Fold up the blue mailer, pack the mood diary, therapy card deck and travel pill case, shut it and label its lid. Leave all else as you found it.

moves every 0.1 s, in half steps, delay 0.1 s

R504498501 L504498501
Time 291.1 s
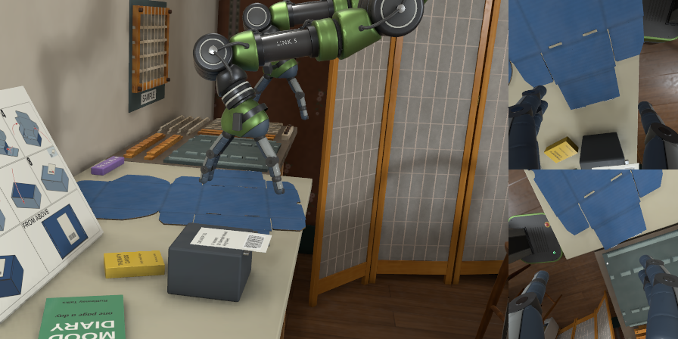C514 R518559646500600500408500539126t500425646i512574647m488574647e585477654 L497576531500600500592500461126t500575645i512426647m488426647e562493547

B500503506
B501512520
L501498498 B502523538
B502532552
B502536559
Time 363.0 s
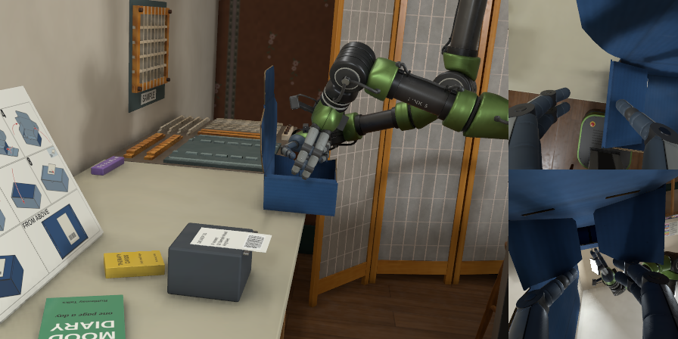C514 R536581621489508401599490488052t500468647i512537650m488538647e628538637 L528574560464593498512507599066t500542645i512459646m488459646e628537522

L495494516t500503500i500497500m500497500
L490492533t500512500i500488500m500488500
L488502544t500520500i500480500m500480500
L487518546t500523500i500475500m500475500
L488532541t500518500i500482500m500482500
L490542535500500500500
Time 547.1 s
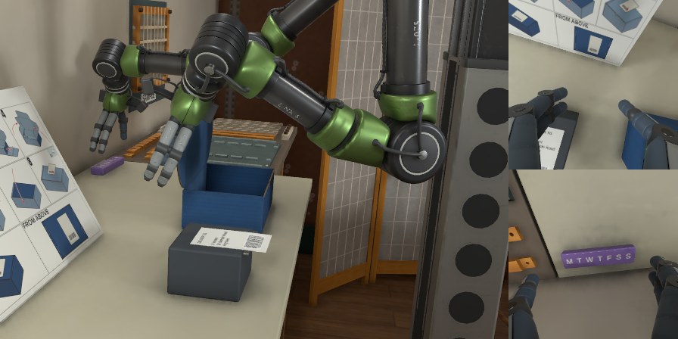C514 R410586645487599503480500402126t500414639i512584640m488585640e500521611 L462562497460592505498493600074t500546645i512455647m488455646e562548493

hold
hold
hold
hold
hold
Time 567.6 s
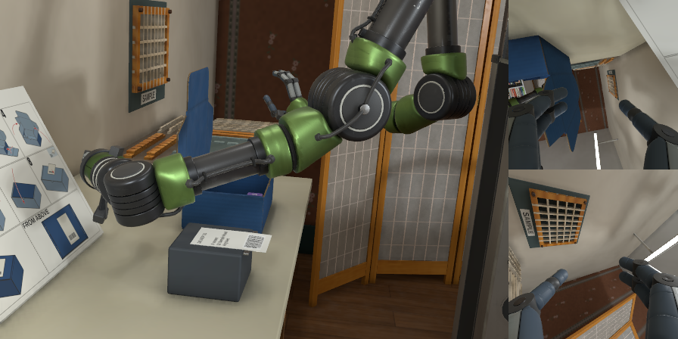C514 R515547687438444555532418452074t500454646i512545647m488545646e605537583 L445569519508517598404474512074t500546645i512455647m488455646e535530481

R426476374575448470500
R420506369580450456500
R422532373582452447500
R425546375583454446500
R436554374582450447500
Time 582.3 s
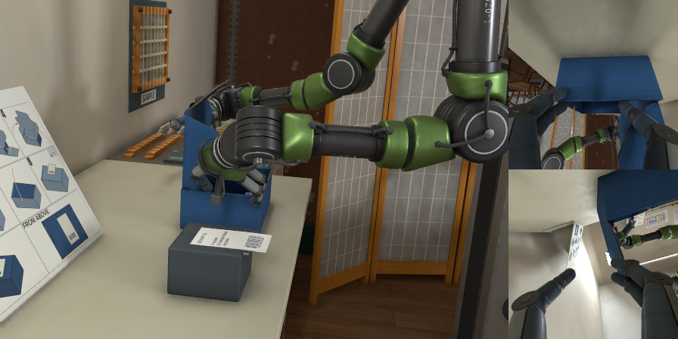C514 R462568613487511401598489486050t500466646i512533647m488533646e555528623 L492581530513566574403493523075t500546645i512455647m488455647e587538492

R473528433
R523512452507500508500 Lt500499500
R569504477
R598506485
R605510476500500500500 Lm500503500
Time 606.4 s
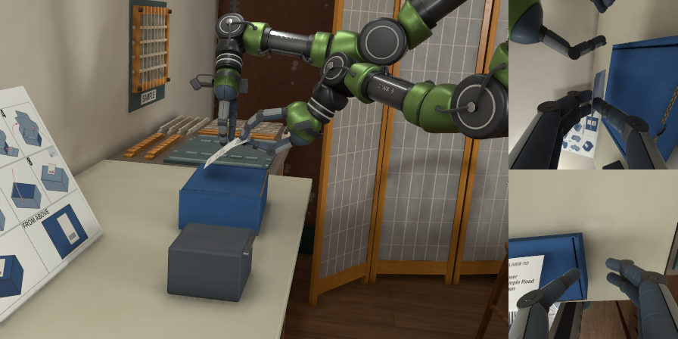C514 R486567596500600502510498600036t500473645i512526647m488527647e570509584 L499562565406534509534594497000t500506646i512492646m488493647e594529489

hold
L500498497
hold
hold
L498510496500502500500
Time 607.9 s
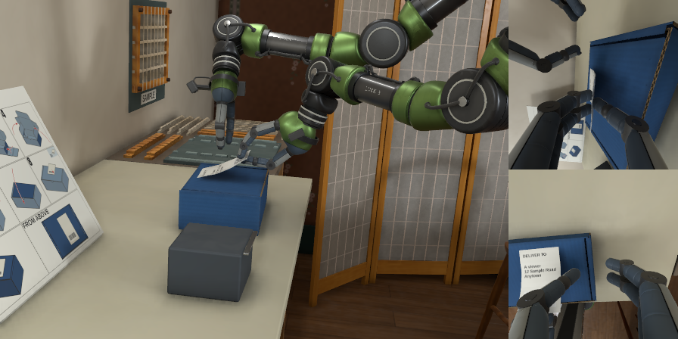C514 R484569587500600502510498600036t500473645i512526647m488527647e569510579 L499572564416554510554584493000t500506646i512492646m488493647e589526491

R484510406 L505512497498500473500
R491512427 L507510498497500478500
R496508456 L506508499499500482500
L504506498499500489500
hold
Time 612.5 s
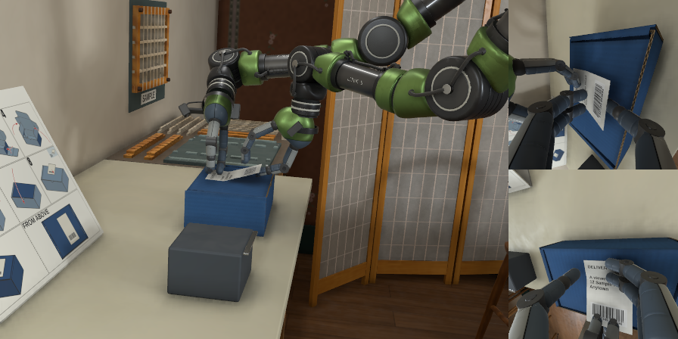C514 R481577562496594467511534594035t500473645i512525646m488525647e567509578 L504575563431572508572569491022t500522645i512483646m488483646e585524493

Rm500506501 L544488496
L542486495t500499501
Ri500509502 L534488496t500498501
Rm500503501
Rm500503501 Lt500498500
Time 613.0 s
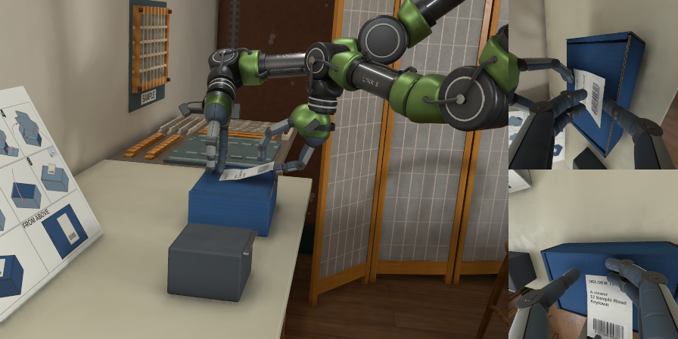C514 R481577562496594467511534594036t500473645i512526646m488527646e567508578 L512572562432572509572569491020t500520646i512483647m488483646e590527490

Ri500509502 L501498498
Ri500510502
hold
hold
hold
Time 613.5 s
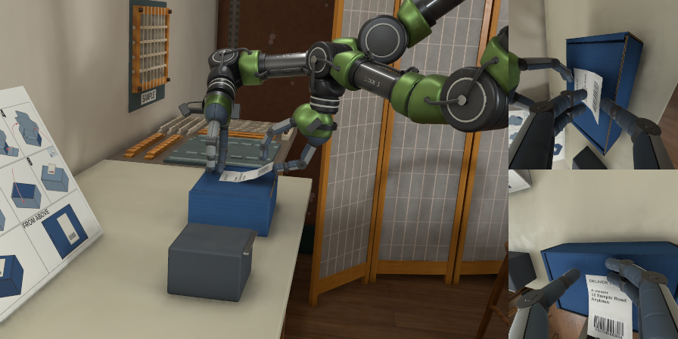C514 R481577562496594467511534594036t500473645i512526646m488527646e567508578 L512572562432572508572569491019t500519646i512483647m488483646e590527490

hold
L500500500
Ri500511502
hold
hold
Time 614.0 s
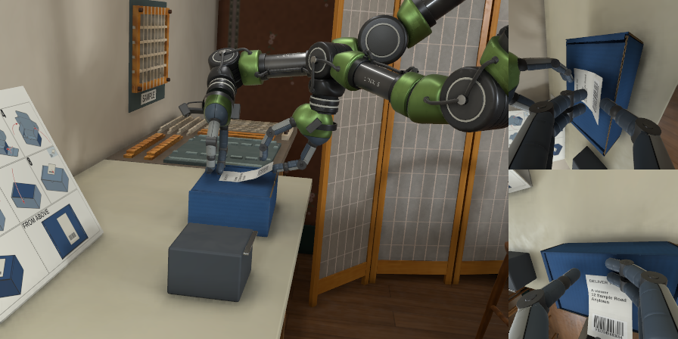C514 R481577562496594467511534594036t500473645i512526646m488527646e567508578 L512572563432572508572569491019t500519646i512483647m488483646e590526491

R504498498
R504490498
R511482499i500511502
R521476499m500499500 L501498498
R530472498500502500500i500504501 L500498497
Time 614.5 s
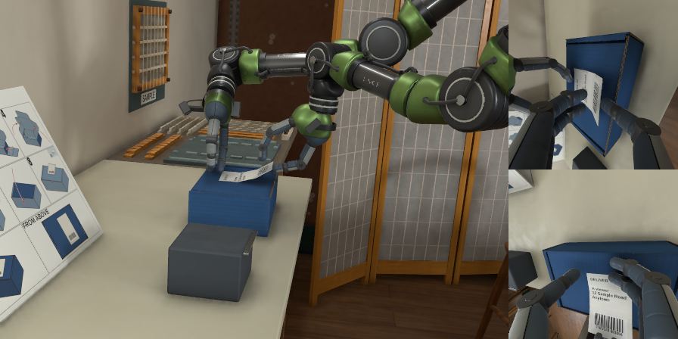C514 R482575562496594467511534594042t500473645i512536648m488529647e569511577 L512573563432573508572569491019t500519646i512483647m488483646e590526491

R532470498i500494499m500498499 L497498498
Ri500491498 L494498498
R512488497i500491498 L493500499
L491500498
R502498497 L491500498
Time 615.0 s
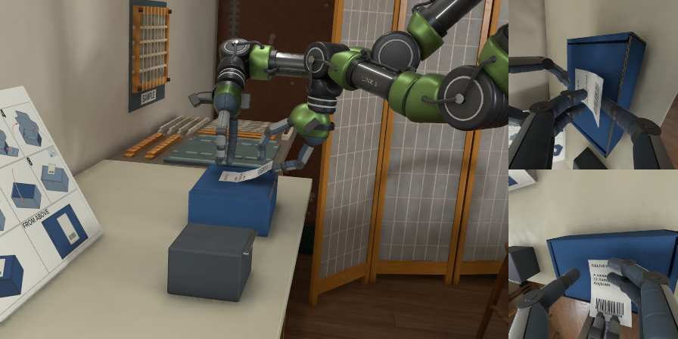C514 R486571562496594467511534593037t500473645i512528647m488527646e574516577 L510573563432572508572569491019t500519646i512483647m488483646e589526491

hold
hold
hold
hold
hold
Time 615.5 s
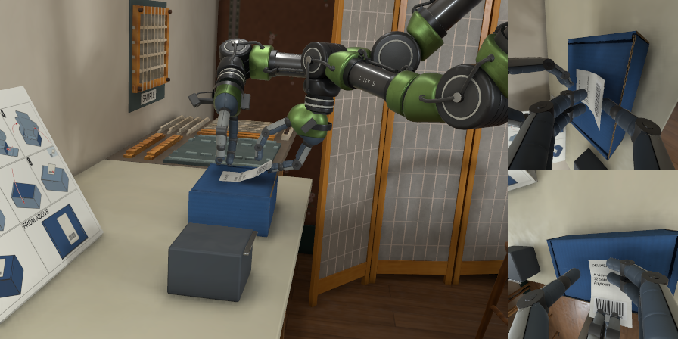C514 R486571562496594466511534593037t500473645i512527647m488527646e575516576 L510573563432572508572569491019t500519646i512483647m488483646e588526491

hold
hold
hold
R508502519 Lt500495500i500506500m500505500
R514508541
R520512559 Lt500495500i500506499m500505500
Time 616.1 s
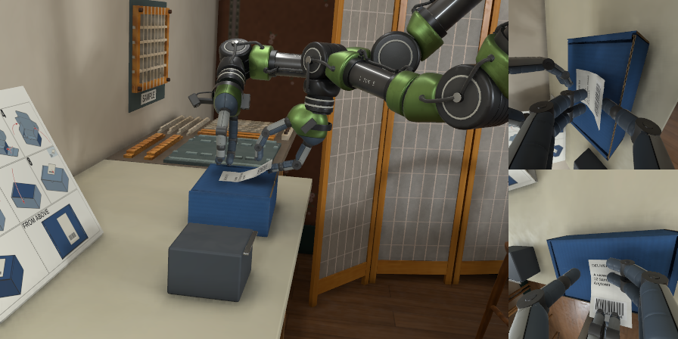C514 R487571563496594467511534593037t500473645i512527647m488527646e575516578 L510573563432572508572569491015t500517646i512485647m488484647e588526491

R522514560 Lt500495500i500506499m500505500
R517518544 Lt500495500i500506500m500505500
R508522522 Lt500495500i500505500m500505500
R503524505500500500500 Lt500495500i500505500m500505500
R501524498 Lt500495500m500505500
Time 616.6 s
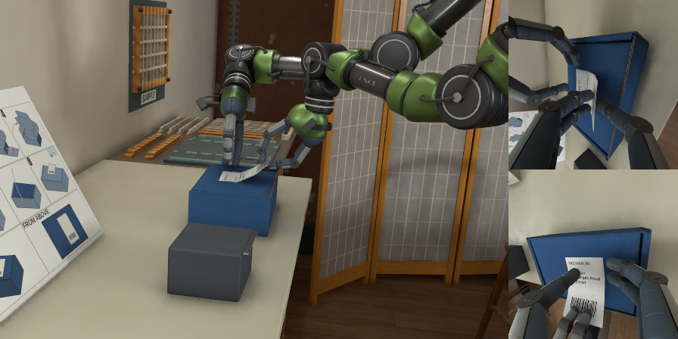C514 R490575573496594466511534593037t500473645i512527647m488527646e575515581 L510573563432572508572569491000t500510646i512493647m488491647e588526491

R502518497 Lt500496498i500504498m500503499
Lt500492495i500508496m500505497
Rm500501501 Lt500488493i500511494m500508495
hold
Ri500504502 Li500510496m500509496
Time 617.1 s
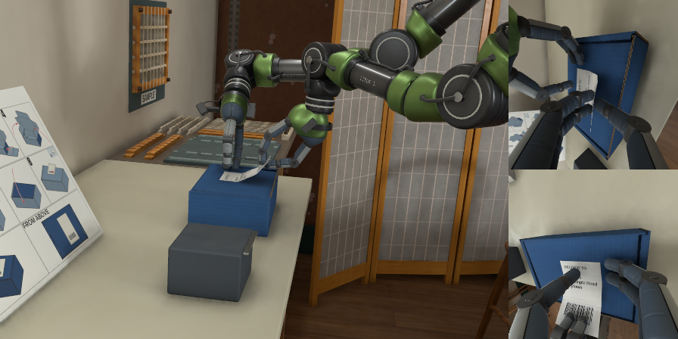C514 R490577573495594467511534593035t500473645i512524645m488525645e575515582 L510573563432572508572569491000t500507645i512494646m488493646e588526491

Rm500503502
Ri500505502 L498496499
Ri500506502 L494492501501500496500
Ri500506502m500504502 L490488500501500493500
L488484499500500490500
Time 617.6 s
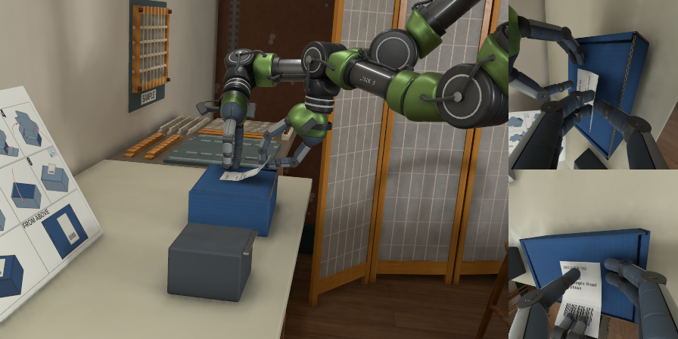C514 R489577573495594467511533594035t500473645i512524646m488525646e575515582 L509572563432573508573568491000t500507644i512495646m488494646e587525492

Ri500507502 L488484499499500489500
Rm500504502 L487484500497500490500
Ri500508503 L488486499499500492500
Rm500504502 L490486500499500494500
Rm500505502 L493488499499500494500
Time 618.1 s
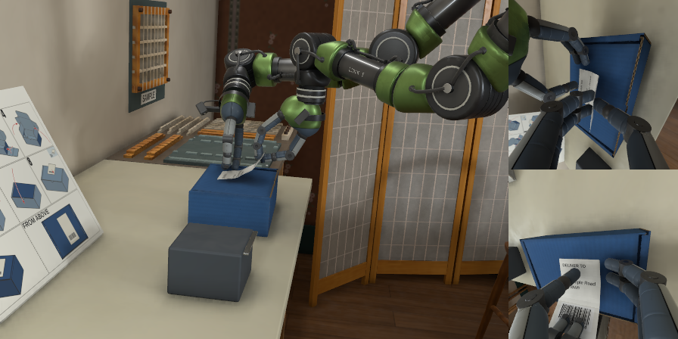C514 R489577573496594467511533594035t500473645i512525646m488526646e575515581 L507569563437578508577563491000t500507644i512495646m488494646e583522494

Ri500509502 L496488499499500494500
L494488501
Ri500509502 L494490498501500496500
L496492499
Ri500510502m500505501 L497494498500500497500
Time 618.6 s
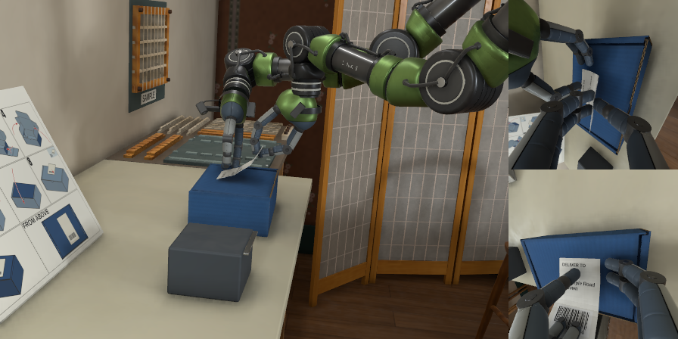C514 R489577573495594467511533594036t500473645i512525647m488526647e575515581 L506567563440580508579560491000t500507644i512495646m488494646e581520496

hold
hold
Ri500510502m500505501
Ri500511502
R505508497m500505501
R505498497
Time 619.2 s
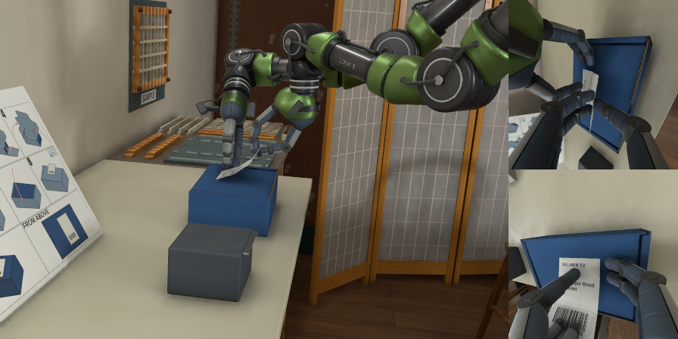C514 R489577573495594467511533594036t500473645i512526646m488526647e575515581 L505567563441580507580560490000t500507644i512495646m488494646e581520496

R504486495i500511502
R496476489i500511502 L500496500501500506500
R488466480m500501500 L497494500501500511500
R483460474i500499499m500497499 L497492500502502517500
R481460472i500493498m500496499 L496492499502502517500
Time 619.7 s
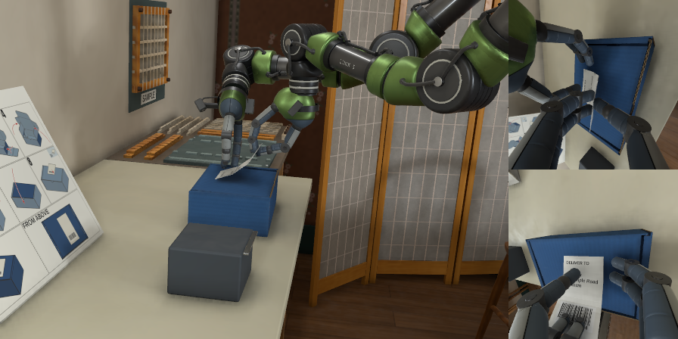C514 R488573571496594466511534593043t500473645i512536649m488530647e574515580 L504566564438578508578562491000t500507644i512495646m488494646e582521495

R486470479i500491498 L494496498
L490500500500502503500
L489504501499502494500
L489504501499502492500
hold
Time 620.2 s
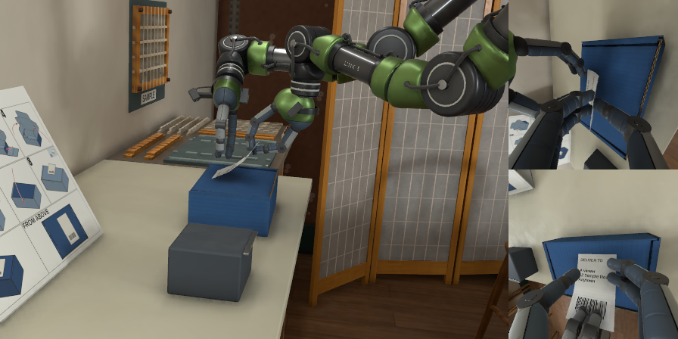C514 R485569568496594466511534593037t500473645i512527646m488527647e573513580 L502566564435576509575566490000t500507644i512495646m488494646e581520496

hold
hold
Lt500490496i500510495
hold
hold
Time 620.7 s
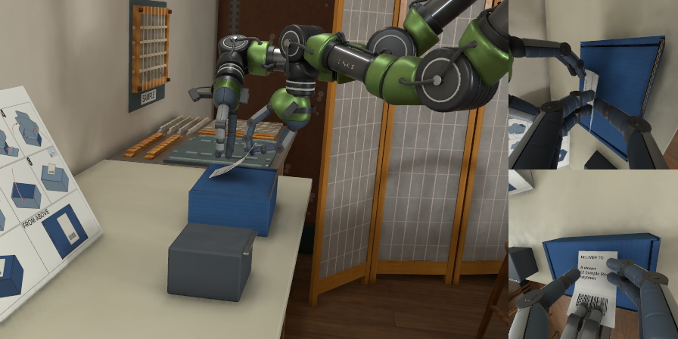C514 R486569568496594466511534593037t500473645i512527646m488527647e573514580 L502566564437577509576564489000t500507644i512495646m488494646e581520496

R501500493 L507508498502500504500
R501502486 L514518495501500508500
R502504481 L519526495501500511500
R503504480 L519528495501500511500
R503504480 L517528498503500510500
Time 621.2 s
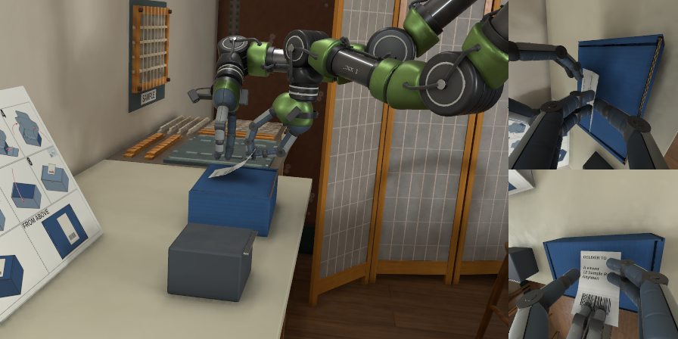C514 R485570566496594466511534593037t500473645i512527646m488527647e573514579 L503569564433574509573567490000t500507645i512495646m488494646e584523494

R500506480 L515530497501500508500
R500518480 L510524497
R502528481 L507518498
R504532485 L504510498
R503528490
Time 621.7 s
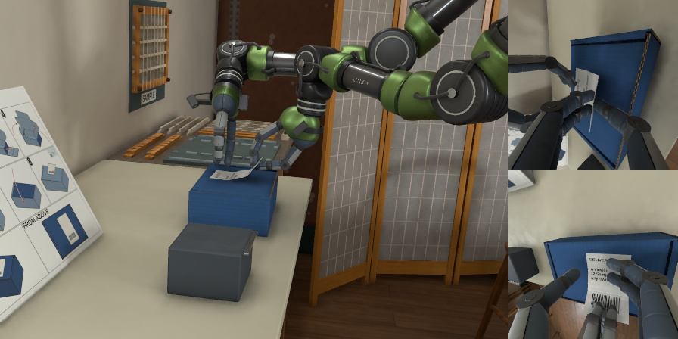C514 R485573563496594466511534593037t500473645i512527646m488527647e573514577 L505575564430571510570570490000t500507645i512495646m488494646e586524493

R504522495
R501518498
R501512498
Ri500501501
hold
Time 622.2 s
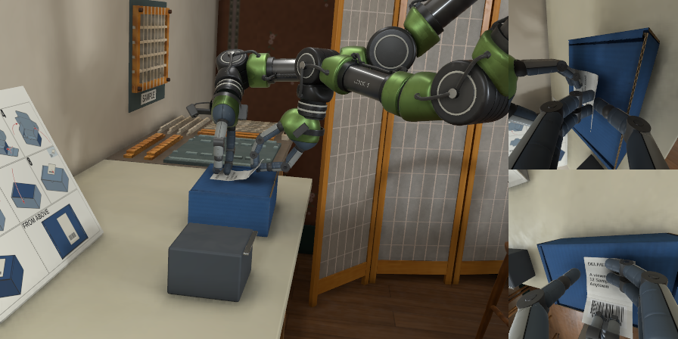C514 R485577562496594466511534593035t500473645i512524645m488525646e572513577 L506575564430571510570571490000t500507645i512495646m488494646e586524493

Ri500503502m500502501
Ri500504502m500503501
Ri500505502
Ri500506502m500504501 Lt500495498i500506498m500504498
Rm500504502 Lt500500499i500501500m500501500
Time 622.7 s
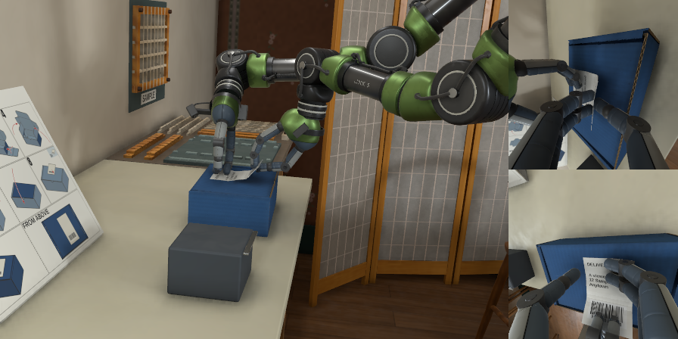C514 R485577563496594467511534593034t500473645i512524646m488525646e572513577 L506575564430571510570570490000t500507645i512495646m488495646e586524493

Ri500507502 Lt500502500i500498500m500498500
Rm500505502 Lt500503500i500497500m500497500
Ri500508503 Lt500504500i500496500m500496500
Rm500505502 Lt500508500i500491500m500491500
Ri500508503 Lt500510500i500491500
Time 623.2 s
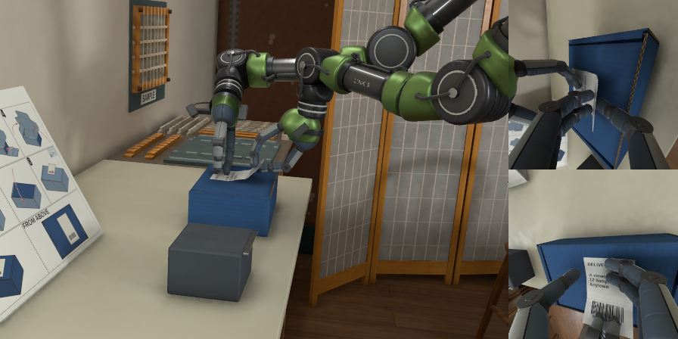C514 R485577562496594467511534594035t500473645i512524646m488525646e572513577 L506575564430571510570570490003t500511645i512491647m488491646e586524493

Ri500509503m500505502 Lt500510501m500493501
R504510498 Lt500508501m500496501
Ri500509502m500506501 Li500498500
Ri500510502
Lt500501500m500499500
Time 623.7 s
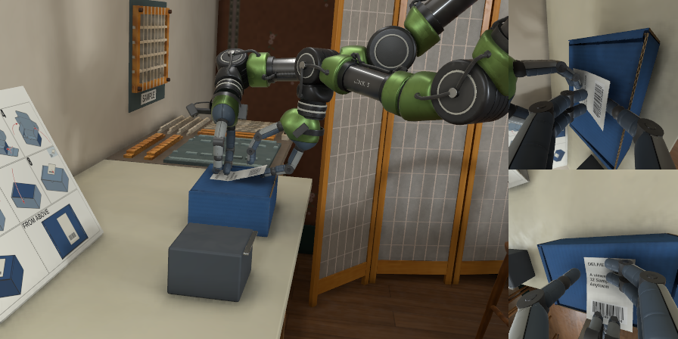C514 R485577562495594467511534594035t500473645i512525646m488525647e572513577 L505575564430571510570571490022t500522646i512483646m488484647e586524493

hold
Ri500511502 Lt500499500
Rm500507501 Lt500498500
Ri500512502
Rm500507502 Lt500498500
Lt500498500
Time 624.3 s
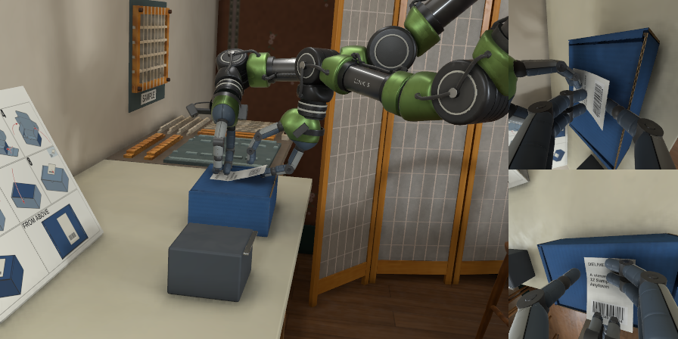C514 R485577562495594467511534594036t500473645i512525646m488526646e572513577 L506575564430571510570570490021t500521646i512483646m488483647e586524493

Ri500512503 Lt500498500
Rm500507502
Ri500513503 Lt500498499
hold
L504498498
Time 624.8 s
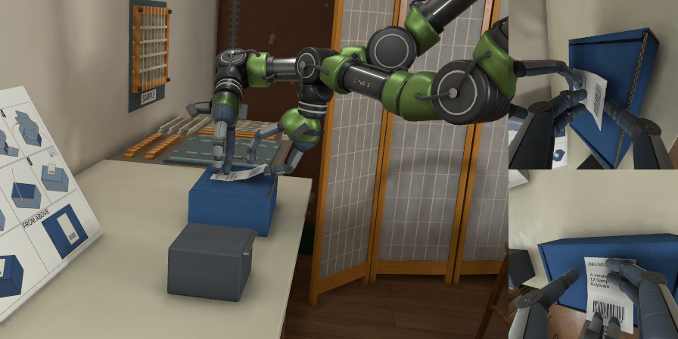C514 R485577562495594467511534594036t500473645i512526646m488526647e572513577 L506575564430571510570570490019t500519646i512483646m488483647e586524493

L510498497
L520498498t500501500
Ri500513502 L529496495
Ri500514502 L539492495t500501500
L545488495
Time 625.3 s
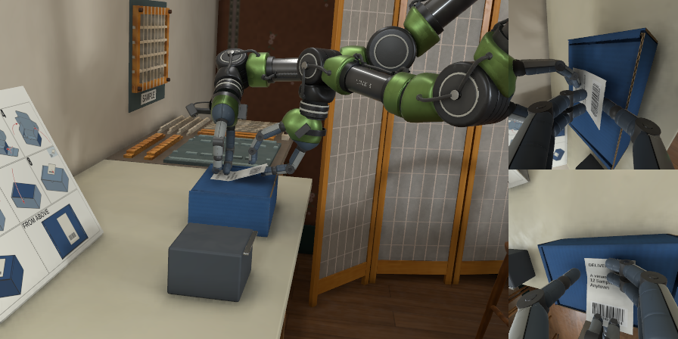C514 R485577562496594467511533594037t500473645i512527646m488527647e572513577 L508575563430571510570571490018t500518645i512483646m488483647e588526491

L547482486t500501500
L539474472
Ri500511502 L523468444
L505458415
L494452391
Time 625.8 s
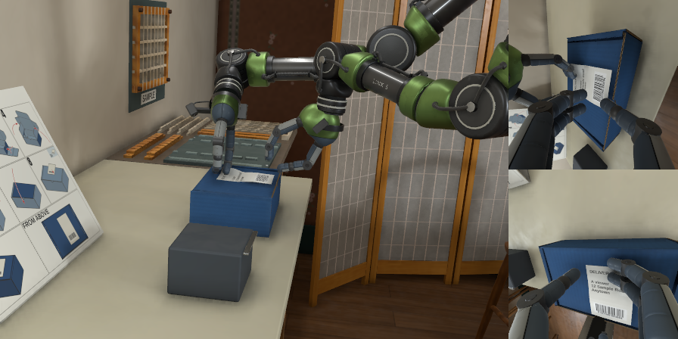C514 R485577562495594467511533594038t500473645i512528647m488528647e572513577 L515571559430571510570571490019t500519645i512483646m488483647e593529487

Ri500510502m500505501 L489450382
L484458378
L478470376
Ri500509502 L473480372
Rm500504501 L470484373
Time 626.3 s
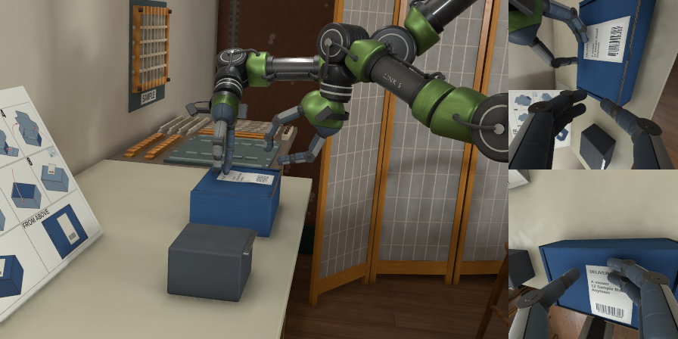C514 R485577562495594467511533594038t500473645i512528647m488528647e572513577 L512562536430571511570570490019t500519645i512483646m488483647e597534474

L470484373
Ri500508503 L472484377
L480488406
L489492446
Rm500503501
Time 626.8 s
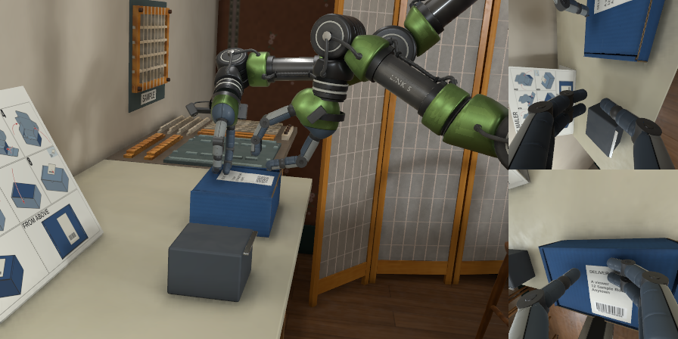C514 R485576562495594467511533594038t500473645i512528647m488528647e572513577 L506559510430571510570570490019t500519645i512483646m488483647e601537463

Ri500507502
hold
hold
R505506497m500503501 L497508520511476499500t500507500i500493500m500493500
R505500497i500507502 L495514542522452494500t500509500i500491500m500491500
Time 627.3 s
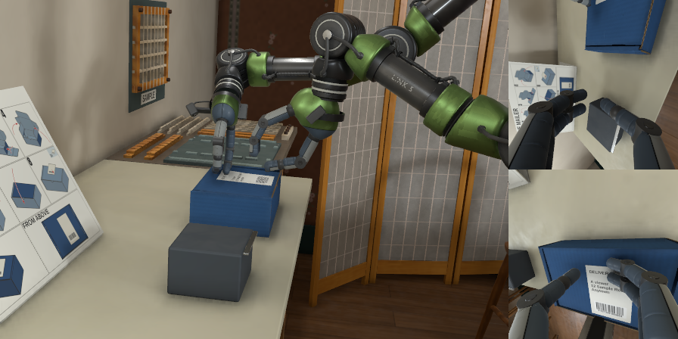C514 R485577562495594467511533594037t500473645i512527647m488527647e572513577 L505558508430571510570570490019t500519645i512483646m488483647e601537463

R505494497 L494520559531432489500
R508490496 L495520565537426486500i500495500m500495500
R522490492498502499500i500505501m500499499 L495520565536424483500
R533492488i500503500m500497499 L495520565537424478500
R531496486i500497499 L495520565535424474500
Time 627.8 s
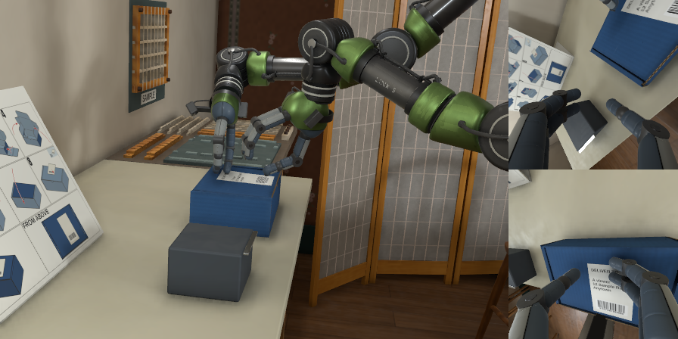C514 R486575562496594467512534593041t500473645i512533649m488529647e575517576 L504563520436577493569561540037t500528645i512474647m488474647e594534470

Ri500494498 L495520565536426470500
L493520563536428464500
R501498498i500496499 L490520561535430462500
L489520560535432456500
L491524557534434453500
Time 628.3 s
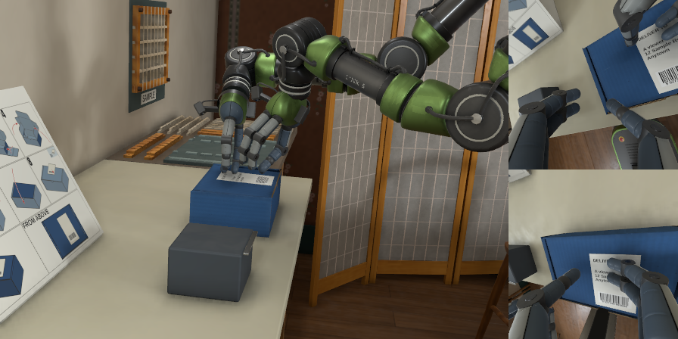C514 R489575560496594466512534593037t500473645i512527647m488527647e578518576 L503568533463592486547532583037t500528645i512474647m488473647e583529478

L493534545534436450500
R504500498 L495544529531442451500
R504506498 L496544512523458464500
R502514497 L500540503
R501518498 L501536498
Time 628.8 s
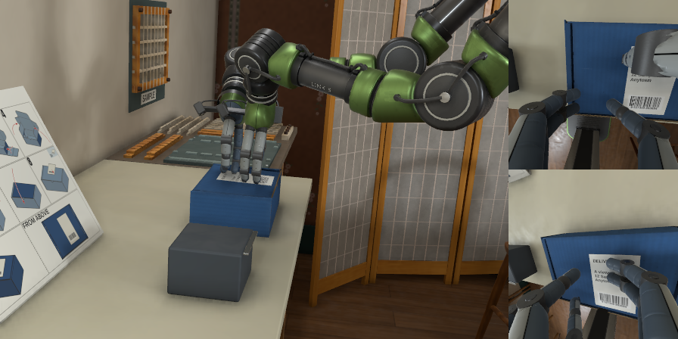C514 R489575560496594466512534593037t500473645i512527647m488527647e578518576 L502575541497600496516504599037t500528645i512473647m488473647e574524480

R501518498 L504534498
L501524498
R502514497i500502501
R500512497i500503501m500502501 Lt500501501
R498512496i500504501m500503501
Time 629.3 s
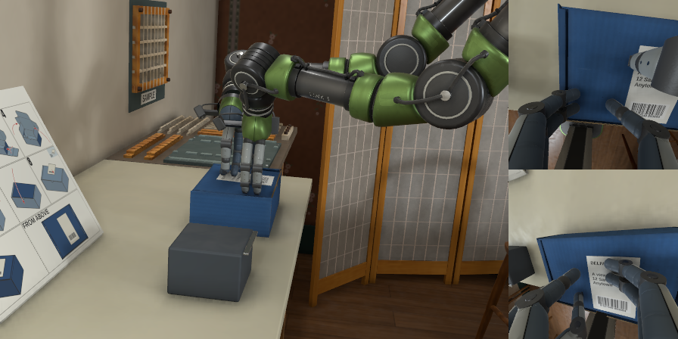C514 R489577561495594467512534593034t500473645i512524645m488525646e577517576 L502579542499600499513501599037t500527645i512473646m488473647e574524480

R497512495i500505502
R497512495i500506502 Lt500502501
R495510496m500505502
R494510495i500507503
R492510497i500508503m500506502 Lt500503502i500501501
